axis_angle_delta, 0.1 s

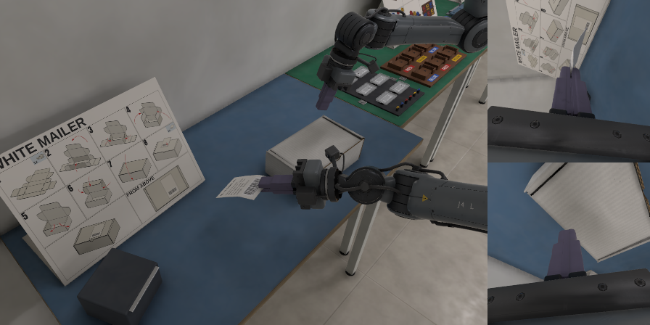R 365 -62 962, 22 10 -97, -48 88 -2, 0. L 459 264 963, 95 -7 -29, -28 10 -95, 0. Base. Camera 375 836 1563, 17 -71 -68, -97 -23 0

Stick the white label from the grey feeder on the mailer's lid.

right position: 2.6 1.7 1.5; rotation: 0.25 0.05 -0.97 2.9
left position: -2.4 -4.2 0.0; rotation: -0.16 -0.28 -0.95 2.3; gripper: 0.0
base: 0.0 0.0 0.0
